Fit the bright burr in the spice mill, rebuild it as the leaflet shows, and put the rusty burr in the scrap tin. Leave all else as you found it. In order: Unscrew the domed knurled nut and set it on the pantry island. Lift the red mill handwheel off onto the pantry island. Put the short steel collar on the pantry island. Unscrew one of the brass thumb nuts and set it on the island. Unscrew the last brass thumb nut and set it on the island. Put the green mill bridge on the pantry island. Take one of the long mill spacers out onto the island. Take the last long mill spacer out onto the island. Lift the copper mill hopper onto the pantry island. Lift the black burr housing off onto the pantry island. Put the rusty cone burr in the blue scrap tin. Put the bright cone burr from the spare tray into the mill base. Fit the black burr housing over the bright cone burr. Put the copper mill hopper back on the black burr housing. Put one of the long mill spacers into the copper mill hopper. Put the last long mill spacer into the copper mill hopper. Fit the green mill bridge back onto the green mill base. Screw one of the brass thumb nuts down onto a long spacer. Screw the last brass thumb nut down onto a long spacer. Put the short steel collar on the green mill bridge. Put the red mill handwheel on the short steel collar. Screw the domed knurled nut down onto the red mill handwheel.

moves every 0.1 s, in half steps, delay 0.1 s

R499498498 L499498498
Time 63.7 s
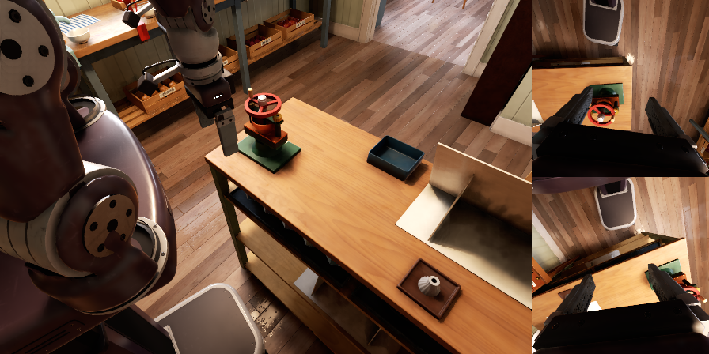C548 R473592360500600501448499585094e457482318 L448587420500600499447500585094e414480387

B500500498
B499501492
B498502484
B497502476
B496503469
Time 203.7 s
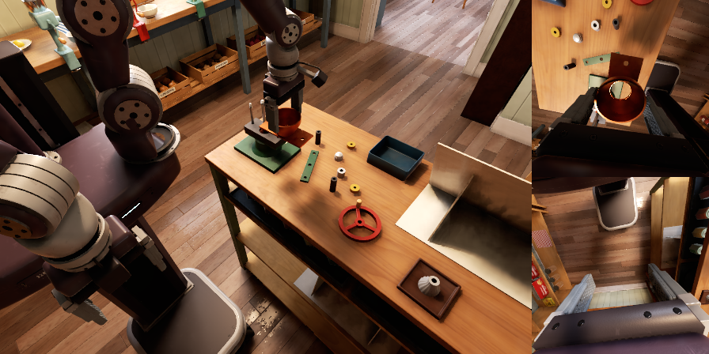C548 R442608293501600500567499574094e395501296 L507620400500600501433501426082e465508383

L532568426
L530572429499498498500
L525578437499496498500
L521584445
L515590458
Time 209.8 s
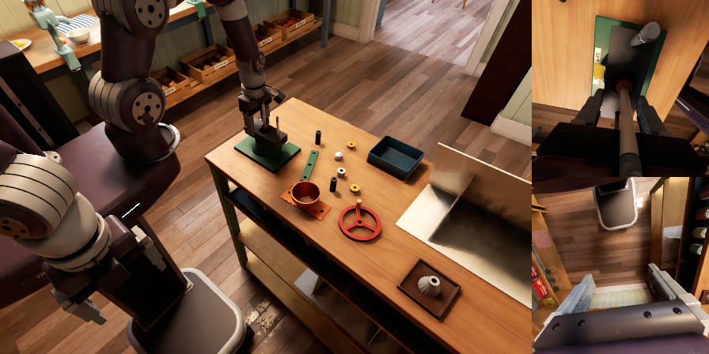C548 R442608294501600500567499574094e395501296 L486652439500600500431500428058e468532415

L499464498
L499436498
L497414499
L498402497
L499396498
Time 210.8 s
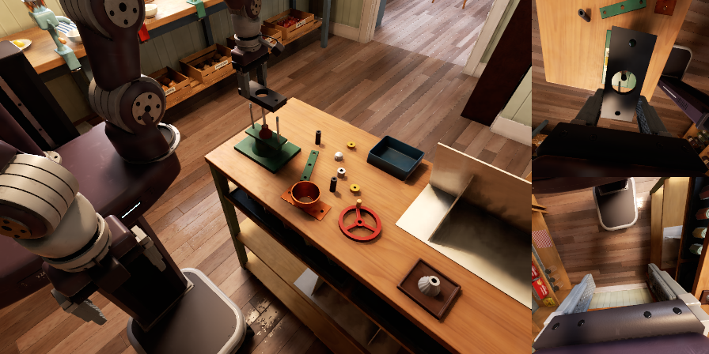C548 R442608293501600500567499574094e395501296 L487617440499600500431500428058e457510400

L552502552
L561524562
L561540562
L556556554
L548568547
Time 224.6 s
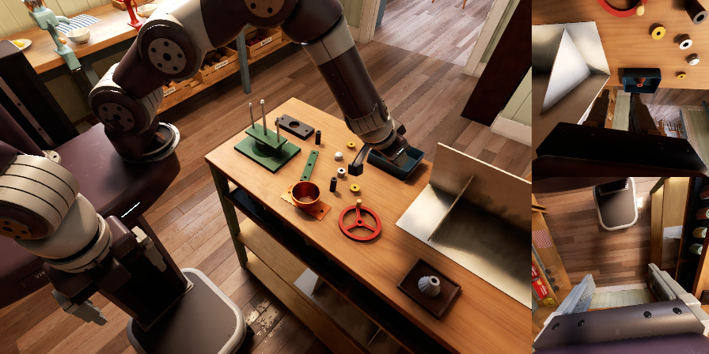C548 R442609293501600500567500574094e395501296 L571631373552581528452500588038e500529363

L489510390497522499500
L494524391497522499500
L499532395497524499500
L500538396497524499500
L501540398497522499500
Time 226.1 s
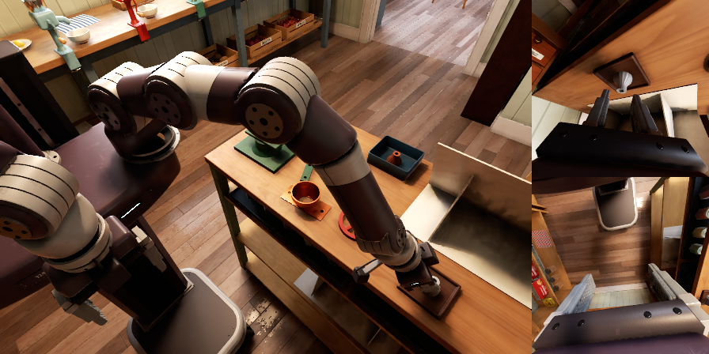C548 R442609293501600500567499574094e395501297 L574655311559581500499500600038e502554332

L497502502
L499508506
L505516504
L513522501
L520526501
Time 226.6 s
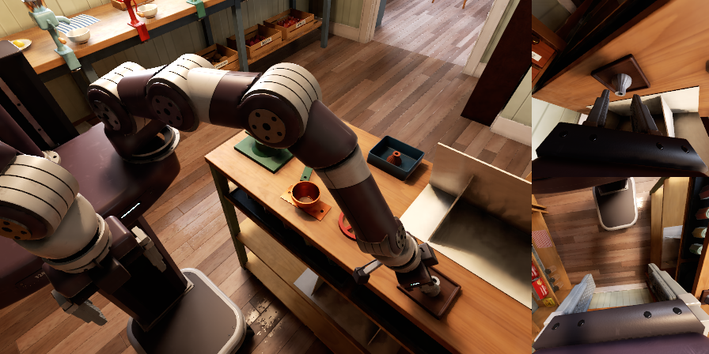C548 R442609293501600500567499574094e395501296 L576658312559581500499500600038e503557332

L522528500
L514522500
L510512501
L506504501
hold
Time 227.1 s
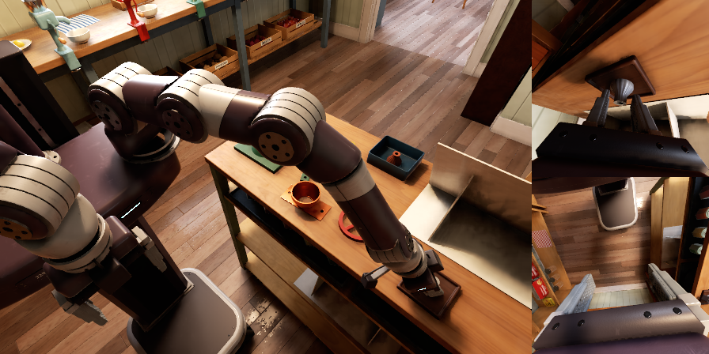C548 R442609293501600500567499574094e395501296 L580665312558581500499500600038e505566333

hold
hold
hold
L497498499500500500462
hold
hold
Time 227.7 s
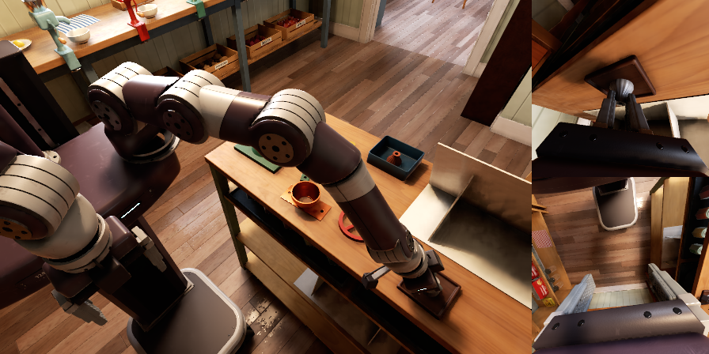C548 R442609293501600500567499574094e395501296 L581665312559581500499500600021e505567333

hold
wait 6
L495486503
L493472507
L481462522499498498500
L464460543497494499500
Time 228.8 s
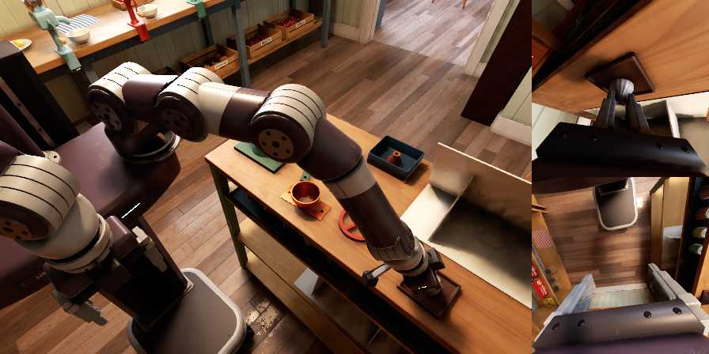C548 R442609293501600500567499574094e395501296 L580662312558581500500500600021e505564333

L450458565496488501500
L438456580494486502500
L433454586494486502500
L434456588494484502500
L435458587496482501500
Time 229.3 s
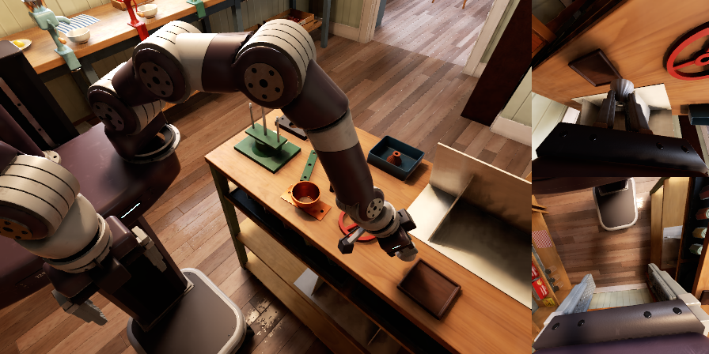C548 R442609293501600500567499574094e395501296 L567651330559581501490505599021e500544342

L435458587496484501500
L435458587496484501500
L435458587497482499500
L437458588498482501500
L435458590498482501500
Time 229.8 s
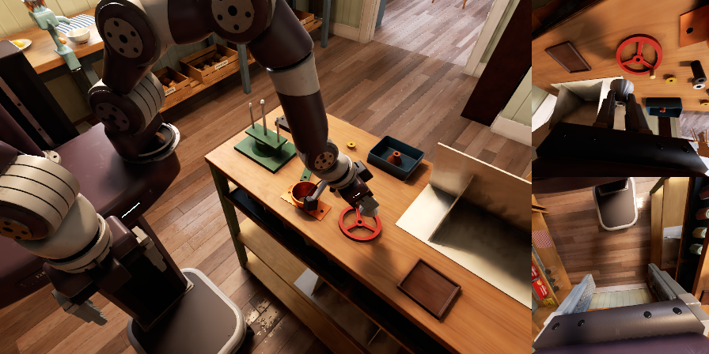C548 R442609293501600500567499574094e395501296 L550640353558581506475510596021e491529355

L435458590500482500500
L435458590500482500500
L435458587503482501500
L435458590503482501500
L435460590503480501500
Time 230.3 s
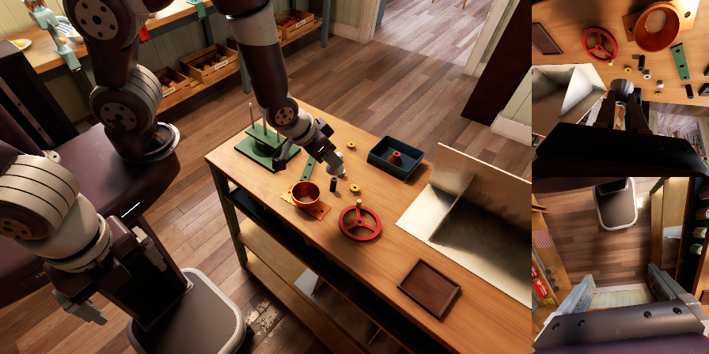C548 R442609293501600500567499574094e395501296 L533629377556582514461511591021e478516369

L433460591506480501500
L433460591507480503500
L432462592507480503500
L434464592508480502500
L433464593508478502500
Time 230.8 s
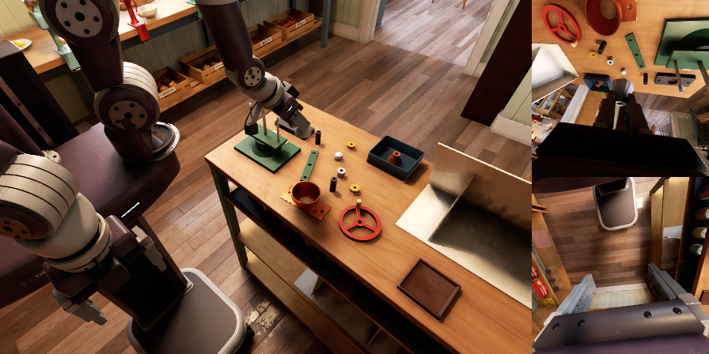C548 R442609293501600500567499574094e395501296 L515619401551582526446508584021e462507378

L430468593508478504500
L430472593509478506500
L432480592508478504500
L438492583507480503500
L457506558504484502500
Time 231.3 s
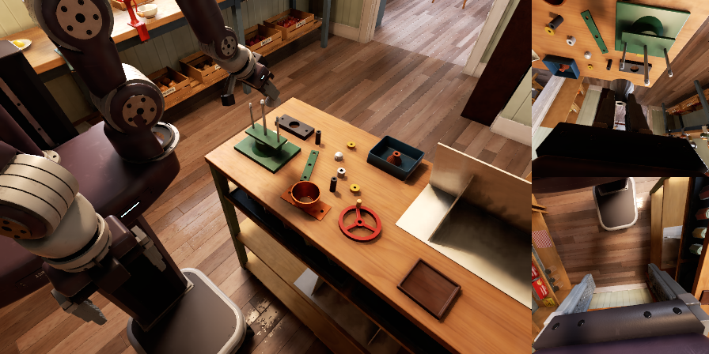C548 R442609293501600500567499574094e395501296 L498612426543581539431501572021e450502383

L475516531503490501500
L489510512502494499500
hold
hold
hold
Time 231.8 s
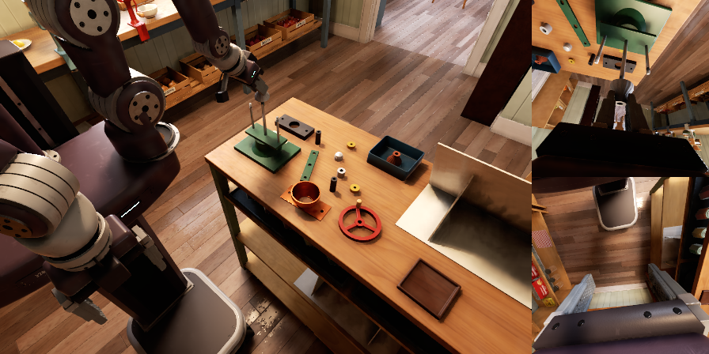C548 R442608294501600500567499574094e395501296 L492614435539581544425500566021e450504388

hold
L500498500
L502498499
hold
hold
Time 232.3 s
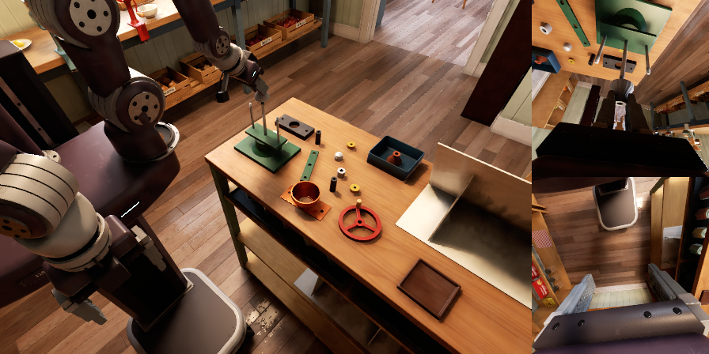C548 R442608294501600500567499574094e395501296 L492614435539581544425500566021e450504388

hold
L497500495
L496504493
L496508493
L498510497
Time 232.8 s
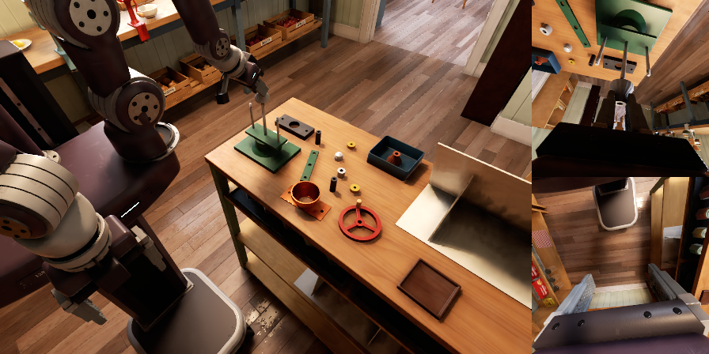C548 R442608294501600500567499574094e395501296 L492615434539581544425500566021e450504388

L499510498
L499510498
L498506497
hold
hold
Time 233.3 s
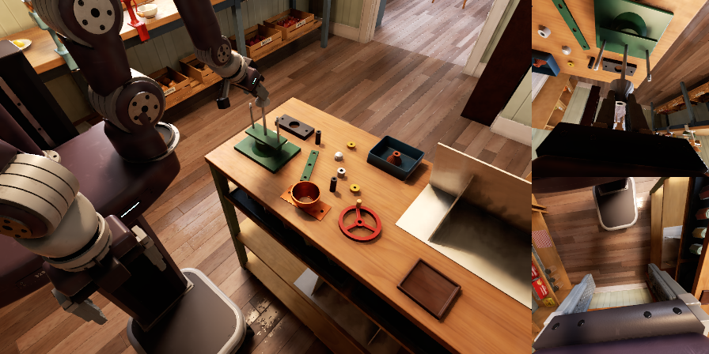C548 R442608294501600500567499574094e395501296 L492618434539581544425500566021e453506390

hold
L499512498
L498532497
L498556497
L498574497
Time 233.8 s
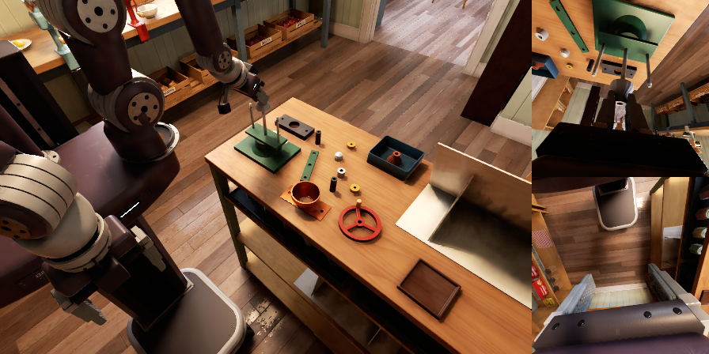C548 R442608293501600500567499574094e395501296 L492623434539581544425500566021e455509393

L498582497
L498580497
L497568495
L497554495
L497538495
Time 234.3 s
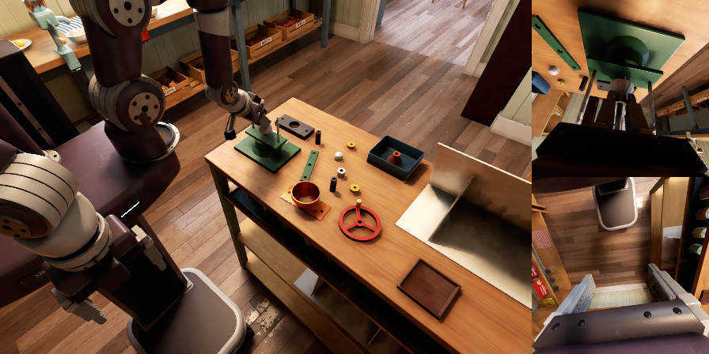C548 R442608294501600500567499574094e395501296 L492645434539581544425500566021e467527406

L498522497
L498508497
hold
L498504497498500501500
hold
L498504497498500501517
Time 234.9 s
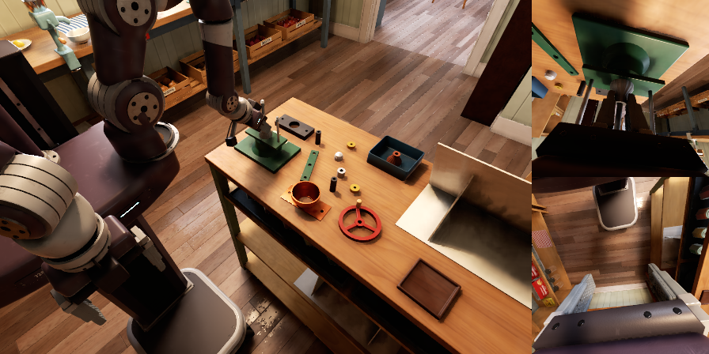C548 R442609293501600500567499574094e395501296 L492649434540580544425500566021e469533408

L498502497
L497500495
L493486490
L486472483
L474450472
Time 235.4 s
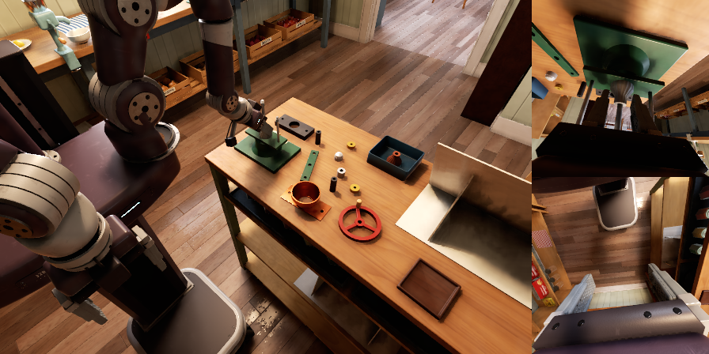C548 R442609294501600500567500574094e395501296 L491648433539581544425500566038e468532408

L465428463
L463414462494492499500
L466412467486484497500
L480420485479474497500
L496432505473466496534
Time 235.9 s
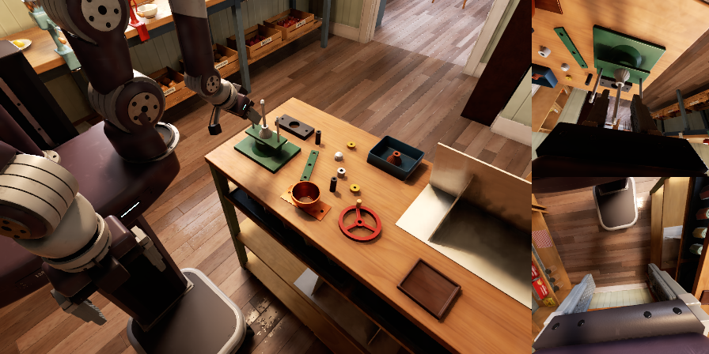C548 R442609293501600500567500574094e395501296 L483629424538582542421505561038e456512394

L516452530472462497500
L535470556472460497500
L548492571474460498500
L555508579476460500500
L558520579476460500500
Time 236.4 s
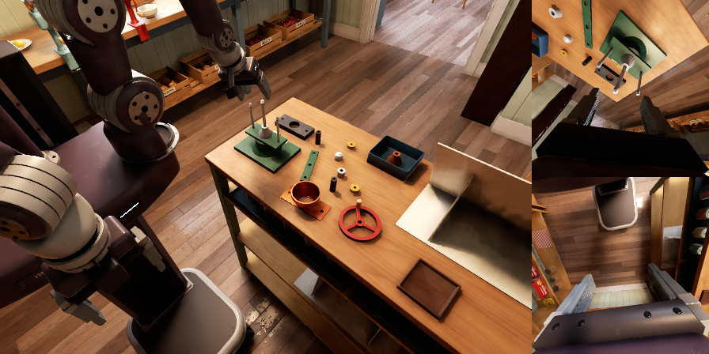C548 R442608293501600500567499574094e395501296 L489618434527591532406518527072e452504391

L556528576477458498500
L551538572480458499500
L547550567481458501500
L543566560481458503500
L539578551481456503500
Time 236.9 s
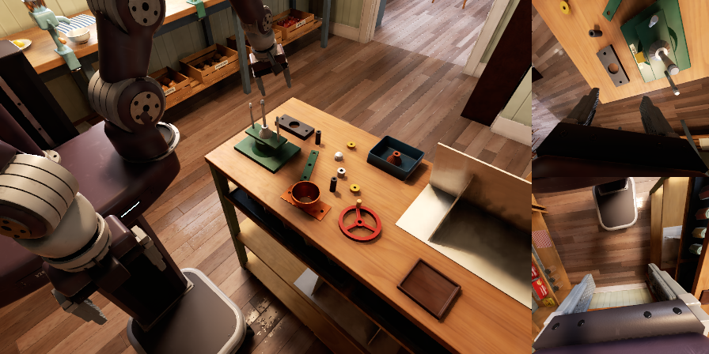C548 R442608294501600500567499574094e395501296 L504628455516597519403519484072e467518410

L528588539483456504500
L519594528486458504500
L511594517486458504500
L506590508487458506500
L501570502490466507500
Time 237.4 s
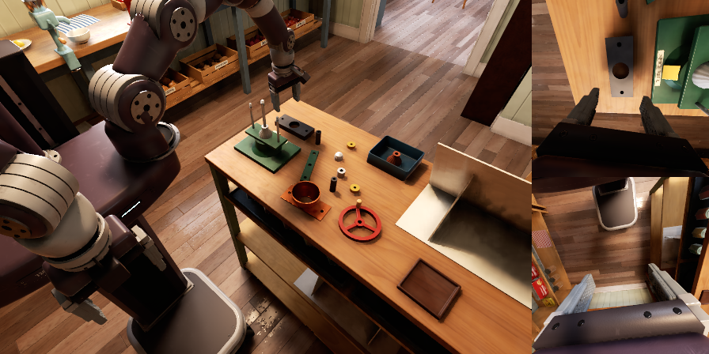C548 R442608294501600500567499574094e395501296 L512652465504600505418507443072e478544425

L499544498493474504500
L498522497
hold
L499498498502500499500
hold
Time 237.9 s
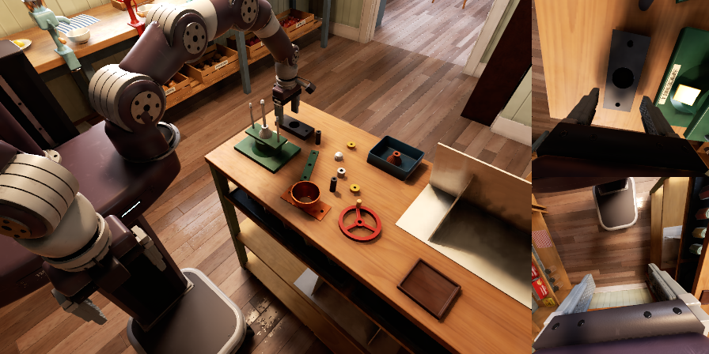C548 R442608294501600500567499574094e395501296 L512663465500600500430500428072e481556428

L499500498
L500512500
L500524500
L499524498
L499518498
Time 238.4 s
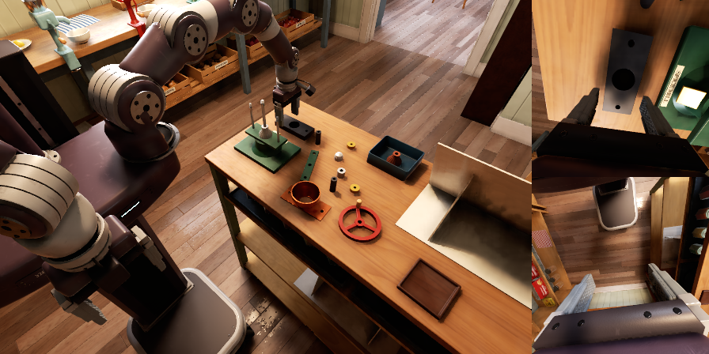C548 R442608294501600500567499574094e395501296 L512666465500600500430500428072e481559428

L499510498
L499502498
hold
hold
L499498498500500500460
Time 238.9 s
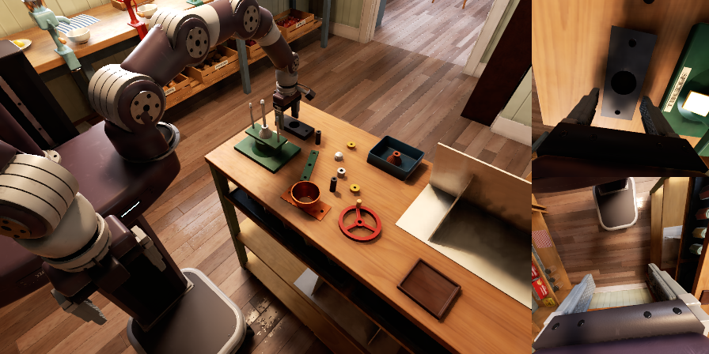C548 R442608293501600500567499574094e395501296 L512669465500600500430500428072e481561429

L499498498500500500460
L499498498500500500460
L499498498500500500490
L499498498500500500490
L499498498500500500490
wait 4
L499482498
L499462498
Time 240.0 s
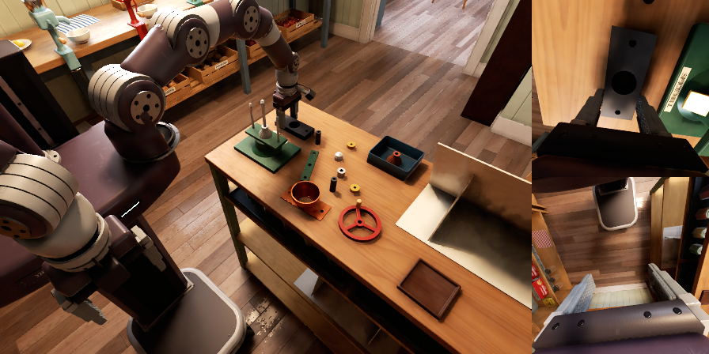C548 R442609294501600500567499574094e395501296 L512669465500600500430500428058e481561429

L500428500
L495398496
L489384491
L483384482
L475390473
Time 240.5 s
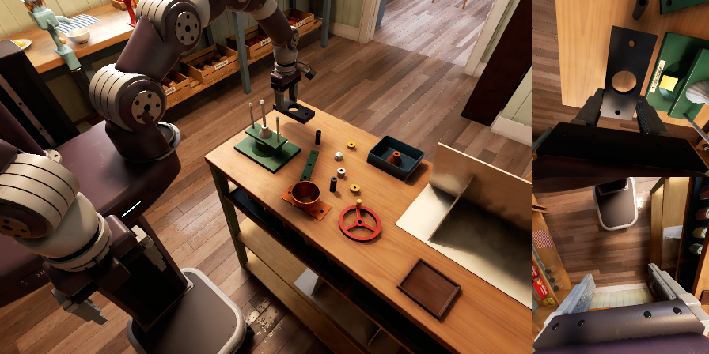C548 R442608293501600500567500574094e395501296 L511647464500600501430500428058e479545425

L469396468499498498500
L459404460
L450410451
L444418441
L439426438
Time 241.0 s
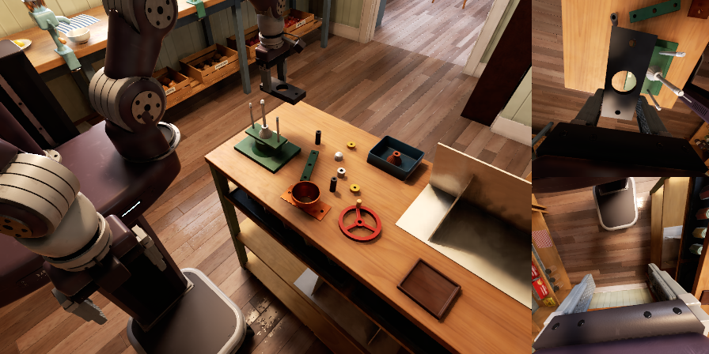C548 R442608294501600500567500574094e395501296 L500623454501600501431501428058e469521414

L439442438
L442462443
L458496459
L475526473
L489544488
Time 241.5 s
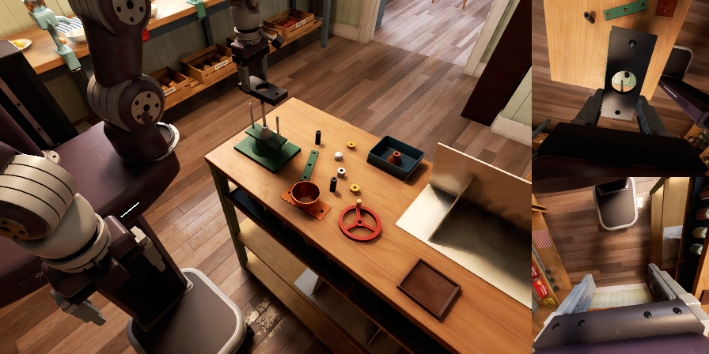C548 R442608293501600500567499574094e395501296 L487615440500600501431501428058e458507401

L497546495
L498534497
L497516495
L497502495
hold
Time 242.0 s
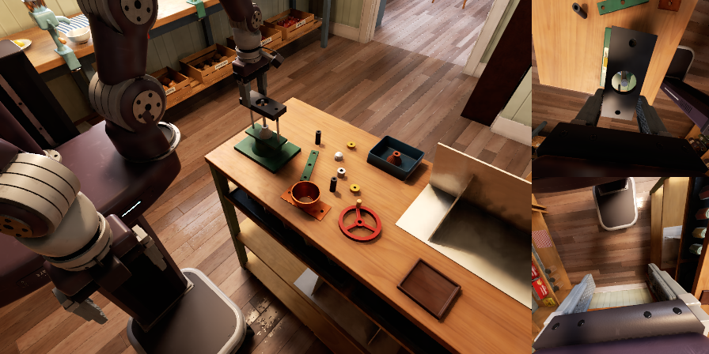C548 R442608294501600500567499574094e395501296 L486626439500600501431500428058e461512406

hold
hold
L502496499498498497500
L501500497
L499504498
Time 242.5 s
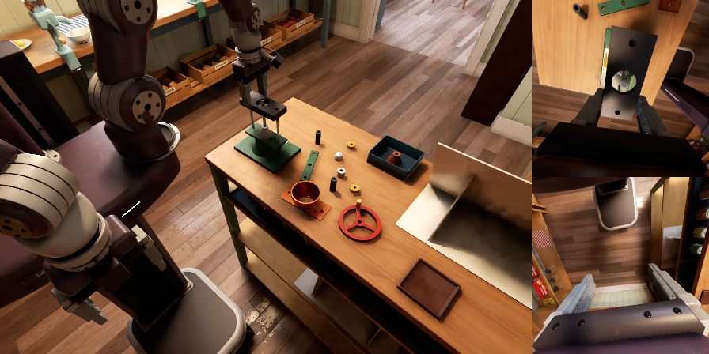C548 R442608294501600500567499574094e395501296 L486626439501600500432500427058e461512406

L498506497
L498508497
L498510497
hold
hold
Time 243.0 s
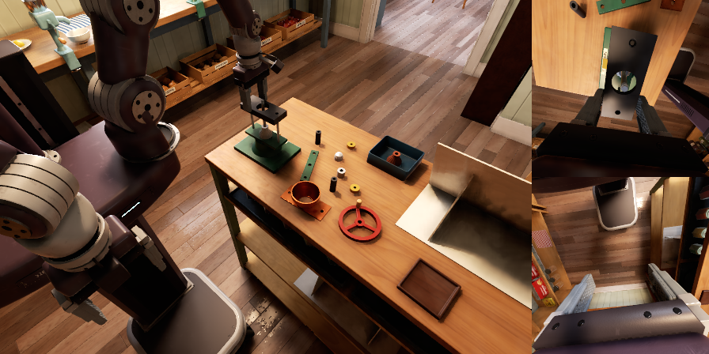C548 R442608294501600500567499574094e395501296 L486630439501600500432500427058e462514408

hold
L499494498
L499494498
L499502498
L499518498
L499542498499500498500
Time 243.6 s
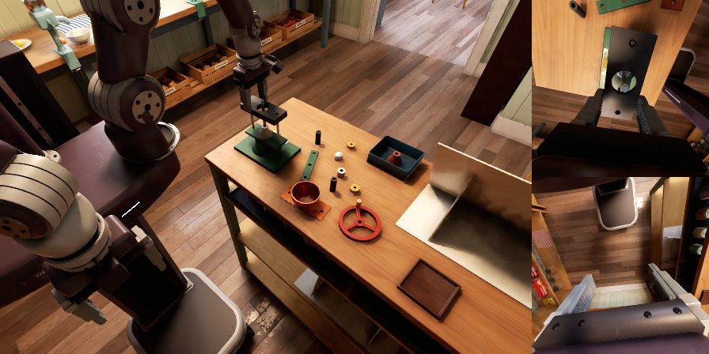C548 R442608294501600500567499574094e395501296 L486631439501600500432500427058e462515409

L499564498
L499570498
L501560497
L501544497
L499524498
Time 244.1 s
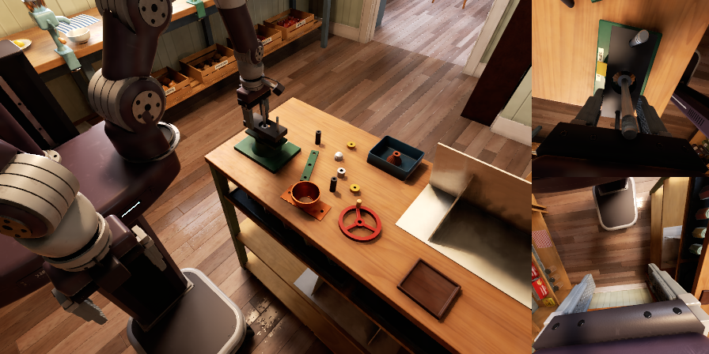C548 R442608294501600500567499574094e395501296 L486648439501600500431500427058e468527416

L499508498
L498500497
hold
hold
L499504498500500500514
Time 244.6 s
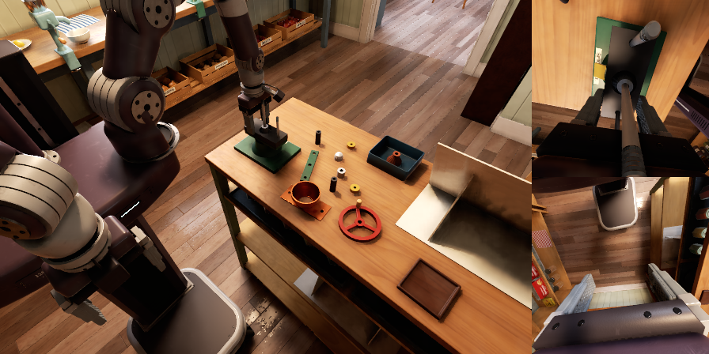C548 R442609293501600500567499574094e395501296 L486652439501600499431500427058e469530418

L499500498
L499484498
L499464498
L499434496
L500408493
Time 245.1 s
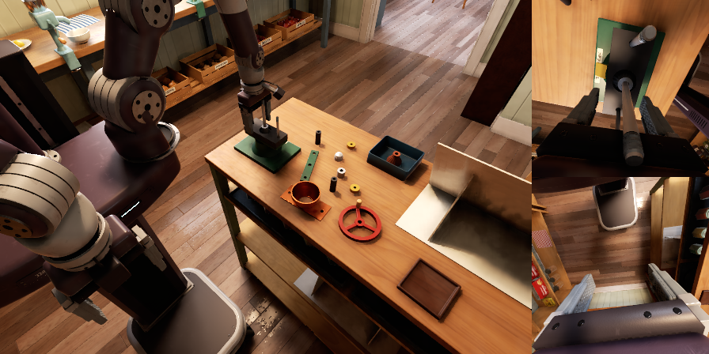C548 R442609294501600500567499574094e395501296 L486649439501600499431500427072e468527417

L501394487
L505394479500498500522
L517410467
L524434453498498501500
L531472438
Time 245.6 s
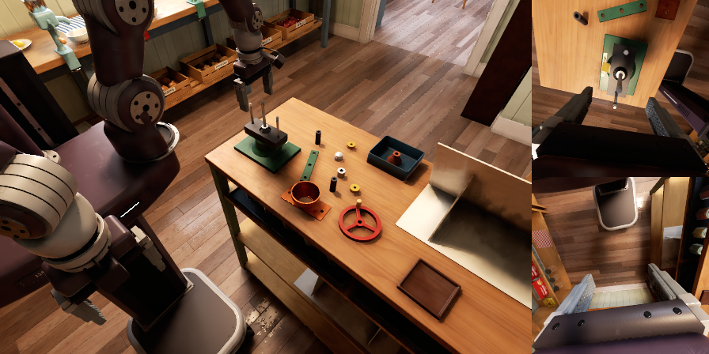C548 R442608293501600500567499574094e395501296 L488623435502600501432502426094e461510402

L537506427
L539532418498498501500
L541546414
L542552412
L541554410
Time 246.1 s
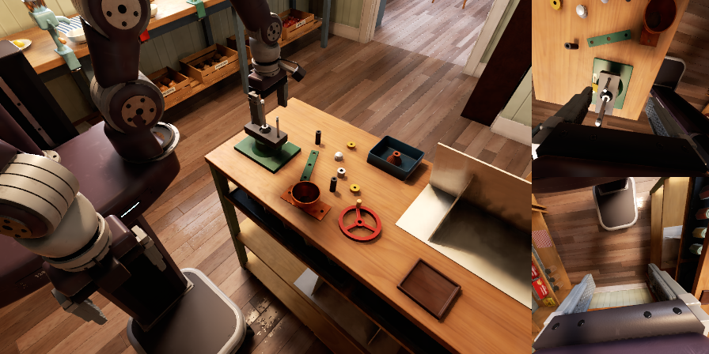C548 R442608294501600500567499574094e395501296 L500627413500600500433500425094e471511392

L542556412499498498500
L540558413
L541558414
L540558416496498498500
L537560419
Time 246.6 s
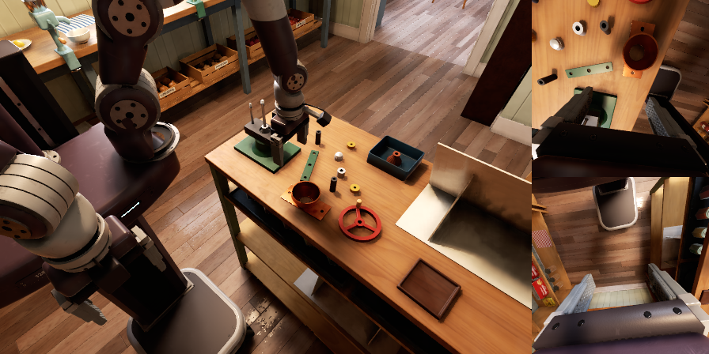C548 R442609293501600500567499574094e395501296 L510641392499600501434500425094e484520384

L533560427499498498500
L523550448
L512536471
L503518486
hold
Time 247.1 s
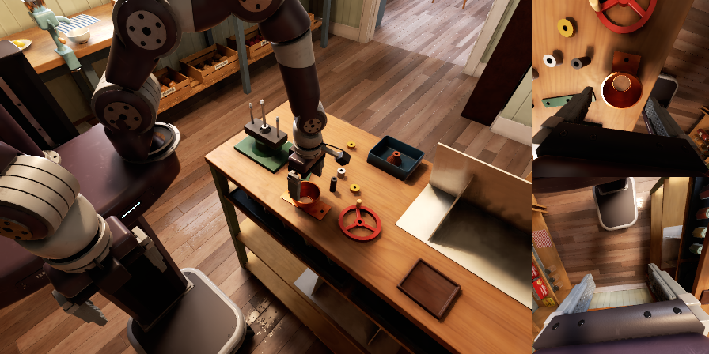C548 R442609293501600500567499574094e395501296 L518655377499600500435500424094e495532375

hold
hold
L497516499
L496534501
L496532501
